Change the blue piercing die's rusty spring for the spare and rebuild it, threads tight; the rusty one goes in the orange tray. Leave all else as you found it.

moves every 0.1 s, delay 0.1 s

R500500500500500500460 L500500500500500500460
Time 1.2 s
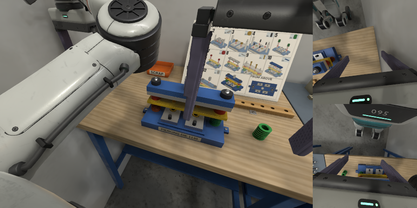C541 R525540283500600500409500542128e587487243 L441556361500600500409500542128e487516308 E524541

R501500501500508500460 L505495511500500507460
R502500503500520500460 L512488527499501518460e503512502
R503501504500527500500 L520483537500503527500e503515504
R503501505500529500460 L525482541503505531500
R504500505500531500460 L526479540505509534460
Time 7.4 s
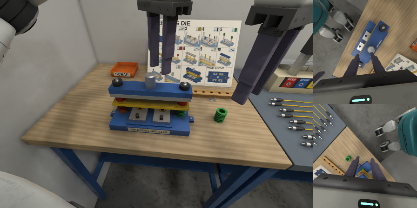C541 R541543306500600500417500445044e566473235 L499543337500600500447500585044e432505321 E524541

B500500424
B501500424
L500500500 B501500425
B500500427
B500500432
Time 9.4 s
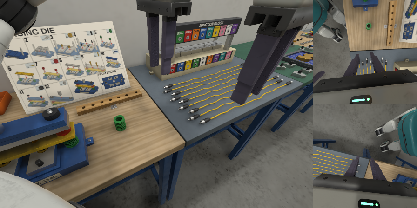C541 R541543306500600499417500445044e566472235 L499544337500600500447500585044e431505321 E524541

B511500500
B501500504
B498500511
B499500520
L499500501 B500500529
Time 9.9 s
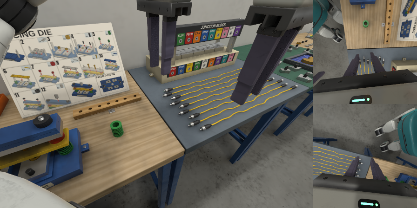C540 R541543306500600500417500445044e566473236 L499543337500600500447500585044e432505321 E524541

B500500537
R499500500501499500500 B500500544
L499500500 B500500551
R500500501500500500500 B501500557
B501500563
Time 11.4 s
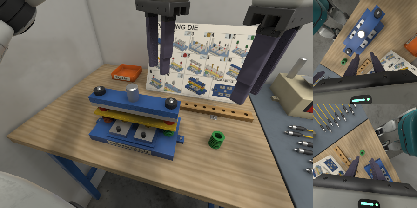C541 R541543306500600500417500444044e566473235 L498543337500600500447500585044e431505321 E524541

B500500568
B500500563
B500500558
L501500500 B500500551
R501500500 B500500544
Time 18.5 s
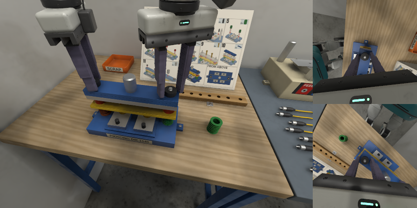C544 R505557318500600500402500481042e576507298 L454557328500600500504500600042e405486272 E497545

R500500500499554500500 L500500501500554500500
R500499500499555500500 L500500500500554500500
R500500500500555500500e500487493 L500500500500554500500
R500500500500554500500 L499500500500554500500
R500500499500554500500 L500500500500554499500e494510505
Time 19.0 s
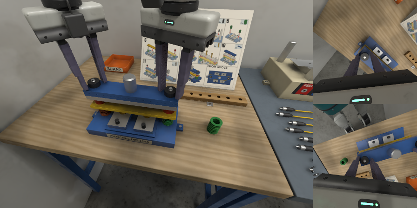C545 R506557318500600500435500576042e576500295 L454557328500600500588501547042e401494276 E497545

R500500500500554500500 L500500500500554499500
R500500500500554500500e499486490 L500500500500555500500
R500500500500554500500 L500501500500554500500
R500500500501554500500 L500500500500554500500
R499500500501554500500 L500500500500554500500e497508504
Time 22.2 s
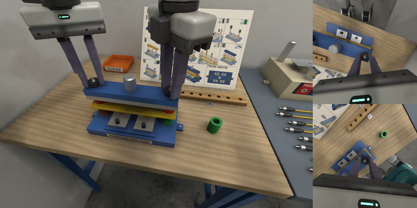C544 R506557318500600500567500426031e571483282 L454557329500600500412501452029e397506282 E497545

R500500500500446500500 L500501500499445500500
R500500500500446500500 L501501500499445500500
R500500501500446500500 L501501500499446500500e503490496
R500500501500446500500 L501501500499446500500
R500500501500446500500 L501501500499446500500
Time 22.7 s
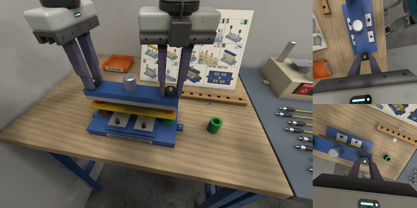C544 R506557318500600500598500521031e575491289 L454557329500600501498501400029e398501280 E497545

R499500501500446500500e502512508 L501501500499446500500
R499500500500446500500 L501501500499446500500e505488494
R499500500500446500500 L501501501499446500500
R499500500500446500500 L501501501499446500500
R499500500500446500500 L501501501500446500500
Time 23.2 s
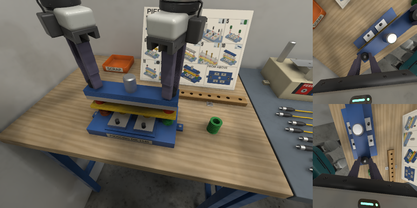C544 R506557318500600500532500595031e576498294 L454557329500600500585500447029e400495277 E497545

R499500500500446500500e500511506 L501501501500446500500e507488493
R499500500500446500500 L500501501500446500500
R499500500500445500500 L500501501500445500500
R499500500500445500500 L500501501500445500500e508487493
R499500500500446500500 L500501501500446500500
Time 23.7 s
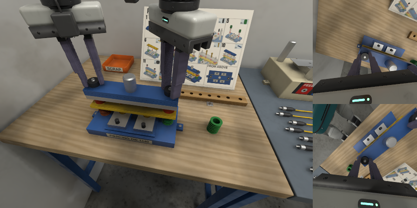C544 R506557319500600500434500575031e576505298 L454557328500600500588500548029e404488273 E497545

R499500500500446500500e499508505 L500501501500446500500e505494497
R499500500500446500500e500501501 L500501501500446500500e502497499
R500500500500446500500e500499500 L500501501500446500500e501499500
R500500500500449500511 L500501501500449500513
R500500500500465500500 L500501500500465500500
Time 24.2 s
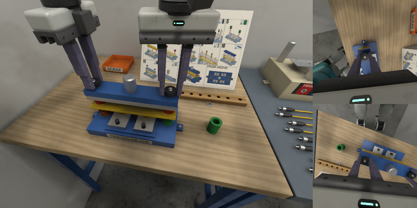C544 R506557319500600500402500481031e576508299 L454557329500600500504500600029e406485271 E497545

hold
R500500500500517500500 L500500500500517500500
R500500500500542500500e502489494 L500499500500543500500
R500500500500553500500 L500500500500553500500
R500500500500555500500 L500500500500554500500
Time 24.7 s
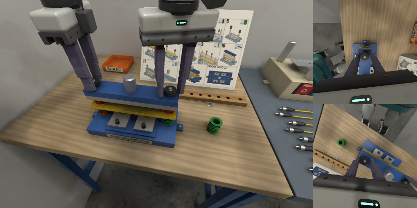C544 R506557318500600500400500501042e576505298 L454557328500600500525500597042e403488273 E497545

R500500500500554500500 L500500500500554500500
R500500500500554500500e501487493 L500500501500554500500
R500500500500554500500 L500500500500554500500
R500500500500554501500 L500500500500554500500e495510505
R500500500500554500500 L500500500500554499500
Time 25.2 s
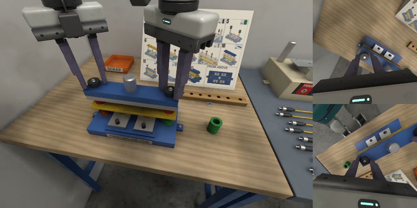C544 R506557318500600500451500587042e576499294 L454557328500600500596500528042e400495277 E497545

R500499500500554500500e498485491 L500500500500554499500
R499499500500554500500 L499500500500554500500
R500500500500554500500 L500500500500554500500
R500501500500554500500e497486489 L500501500500554500500e498508504
R500500500500554500500 L500501500500554500500
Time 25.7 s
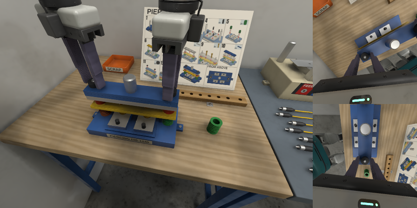C544 R505557318500600500551500586042e574492289 L454557329500600500572500431042e398501280 E497545

R500499500501554500500 L500500499500554500500
R500500500500554500500 L500500501500554500500
R500500500500554500500e493485487 L500500500500555500500e499508504
R500500500500554500500 L500500500500554500500
R500500499500554500500 L500499500500554500500
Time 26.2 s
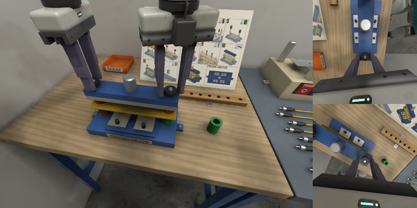C545 R505557318500600500600500499042e571483282 L454557329500600500476500403042e397506282 E497545

R500500500500554500500 L500500500500554500500
R500500500500554500500e488485485 L500501500500554500500e499506503
R500499500500554500500e490488488 L500501500500554500500
R500499500500554500500e495494494 L500499500500554500500e501501501
R500500500500554500500e497498498 L500500500500554500500e501498500
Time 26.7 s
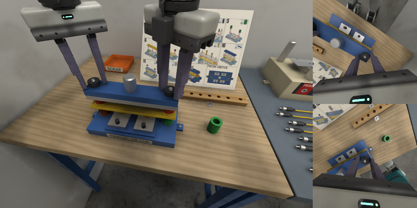C544 R506557318500600500549500413042e567477276 L454557329500600500404500472042e397510284 E497545

R500501500500554500500 L500500500500554500500
R500501500500551500478 L500500500500551500478
R500500500500534500500 L500500500500535500500
R500500500500516500500 L500500500500517500500
R500500500500506500500 L500500500500506500500
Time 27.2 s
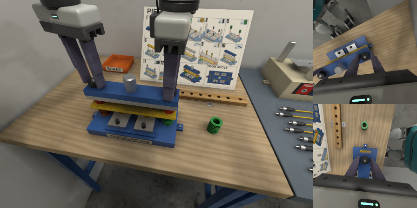C544 R505557318500600500469500405042e563474272 L454557329500600500415500552034e397512285 E497545

hold
hold
hold
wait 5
R500500500500477500500 L499500501500477500500e500493497
R500499500500453500500 L499500501500454500500
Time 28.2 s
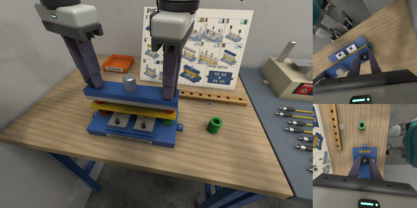C544 R505557318500600500470500404031e564475273 L454557329500600500414500551030e396511285 E497545

R500499500500446500500 L499500501500446500500
R500499500500446500500 L499500500500445500500
R500499500500446500500 L499500500500445501500e502490496
R500499500500446500500 L499500501499445500500
R500499501500446500500 L500500501500446500500
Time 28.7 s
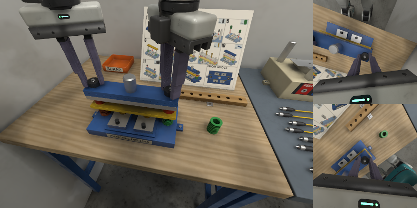C544 R505557318500600500567500426031e571483282 L454557329500600500412500452030e397506283 E497545

R500499501500446500500e506513511 L500500501500446501500e502489495
R500499501500446500500 L500500500500446500500
R500499501500446500500 L500500500500446500500
R500499501500446500500 L501500500500446500500e503489495
R500499501500446500500 L501500501500446500500
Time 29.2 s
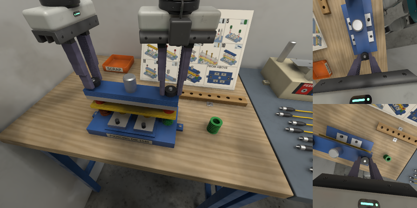C544 R506557318500600500598500521031e575491289 L454557329500600500497500400029e397501280 E497545

R499499501500446500500 L501500501500445500500
R499499501500446500500e502511507 L501500501500445500500
R499499501500446500500 L501500502500446500500e506488495
R499499501500446500500 L500500502500446500500
R499499500500446500500 L500500502500446500500
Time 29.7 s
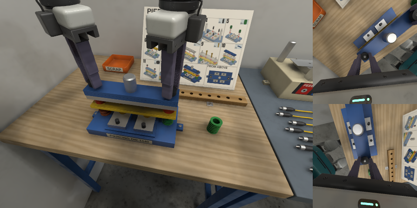C544 R506557319500600500532500595031e576499294 L454557328500600500585500447029e399495277 E497545

R499499500500446500500 L500500502500446500500e507487494
R499499500500446501500 L500500502500446500500
R499499500500446501500e501510505 L500500502500445501500
R499499500500445500500 L499500502500445501500
R499499500500445500500 L499500502500446501500
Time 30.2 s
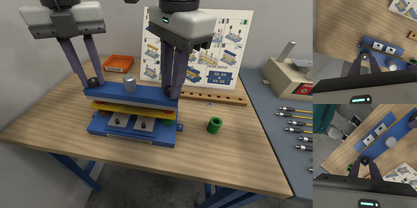C544 R506557319500600500434500575031e576505298 L454557328500600500588500547029e403489273 E497545

R499499500500446500500 L499500502500446501500
R499499500500446500500e500500500 L499500502500446501500e506493497
R500499500500446500500e501497498 L498500502500446501500e501500501
R500500500500449500511e500499500 L498500501500449501513
R500500500500465500500 L498500501499465501500
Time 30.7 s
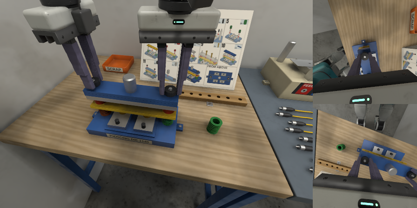C544 R505557319500600500402500481031e576507299 L454557328500600500505500600029e405485271 E497545

hold
R500500500500517500500 L498500501500517500500
R500500500500542500500e501489494 L499500500500542500500
R500500500500553500500 L500501499500553500500
R500500500500555500500 L501500500500554500500
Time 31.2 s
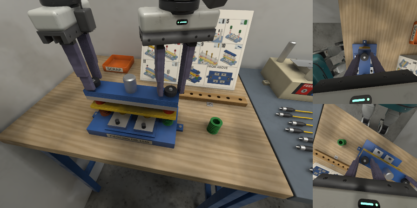C544 R506557318500600500400500502042e576504297 L454557329500600500524500597042e403489273 E497545

R500500500500554500500 L500500500500554500500
R500500500500554501500e500487492 L500500500500554500500
R500500500500554501500 L500500500500554500500
R500499500500554500500 L500500500500554500500
R499500500500554500500e498486492 L500500500500554500500e496508505
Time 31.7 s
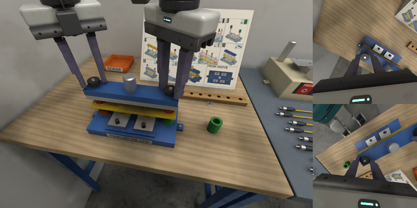C544 R506556318500600500451500587042e576498293 L454556329500600500596500528042e399496277 E497545

R500500500500554500500 L500500500500554500500
R500500499500554500500 L500500500500554500500
R500500500500554501500e497486489 L500501500500554500500
R500500500500554500500 L500500500500554500500
R500499500500554500500 L500500499500555500500e498508504
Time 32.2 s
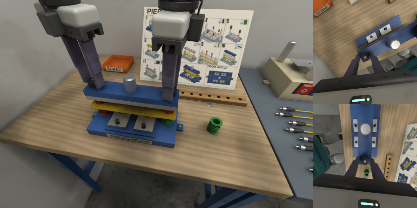C545 R506557318500600500551500586042e574490288 L454556329500600500572500431042e398502280 E497545

R500500500500554500500 L500500500500554500500
R500500500500554500500 L500500500500554500500
R500500500500554500500e493484486 L500500500500554500500
R500499500501554500500 L500500500500554500500
R500499500500554500500 L500500500500554500500e499506503
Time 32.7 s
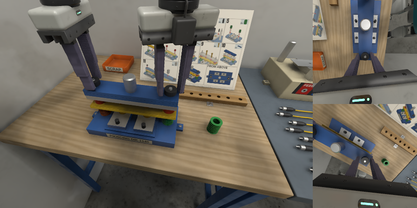C545 R506557318500600500600500499042e570482281 L454556329500600501476500403042e397507283 E497545

R500500500500554500500 L500501500499554500500
R500500500500554500500e492490490 L500500500499554500500
R500500500500554500500e495495494 L500500500500554500500e500505502
R500500500500554500500e497498497 L500500500500554500500e500498499
R500500500500554500500e498498498 L500500500500554500500
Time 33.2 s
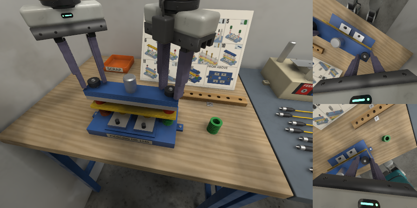C544 R506557318500600500549500413042e567477276 L454557329500600500404500472042e397509284 E497545

R500500500500554500500e495496495 L500500500500554500500
R500500500500550500478 L500501500500551500478
R500500500500534500500 L500500500500535500500
R500500500500517500500 L500499500500517500500
L500500500500506500500
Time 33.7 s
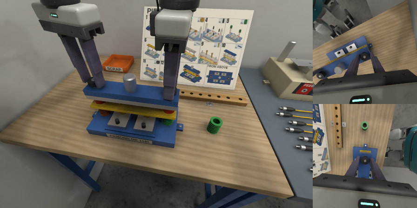C544 R506557319500600500468500405042e563474273 L454556329500600500415500552033e397512286 E497545

R500500500500501500500
hold
hold
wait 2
R500500500500477500500 L499500501500477500500e500493497
R500500500500454500500 L499500501500453500500
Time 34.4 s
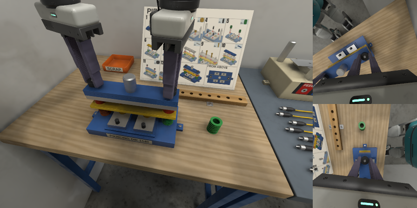C544 R506557318500600500470500404031e565475274 L454556329500600500414500551029e397511285 E497545

R500500500500446500500 L499500500500445500500
R500500500500446500500 L499500500500445500500
R500500500500446500500 L499500500500445501500e501490495
R500500500500446500500 L499500500500445501500
R500500500500446500500 L500500501500445500500
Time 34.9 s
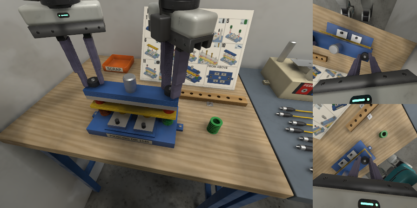C544 R506556318500600500567500426031e571484282 L454556329500600500412500452029e397506283 E497545

R500500500500446500500e506512512 L500500501500446500500e502490496
R500500500500446500500 L500500501500446501500
R500500500500446500500 L500500501500446500500
R500500500500446500500 L500500501500446500500e503490495
R500500500500446500500 L500500501499445500500
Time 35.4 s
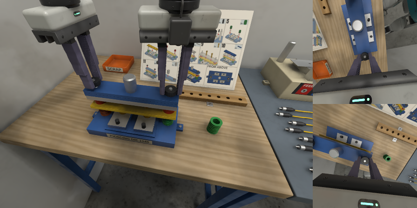C544 R506557318500600500598500520031e575492289 L454556329500600501497501400029e397501280 E497545

R500500500500446500500e502511508 L500500501499445500500
R500500500500446500500 L500500501500446500500
R500500500500446500500 L500500501500446500500e505488495
R500500500500446500500 L500500501500446500500
R500500500500445500500 L500500501500445500500
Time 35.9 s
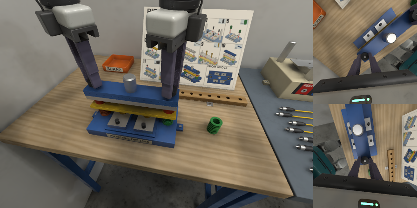C544 R506557318500600500532500595031e576499294 L454556328500600500585500447029e399496277 E497545

R500500500500445500500 L500500502499445500500e507488494
R500500500500446500500 L500500502500446500500
R500500500500446500500e500509505 L499500502500446500500
R500500500500446500500 L499500501500446500500
R500500500500446500500 L499500501500446501500
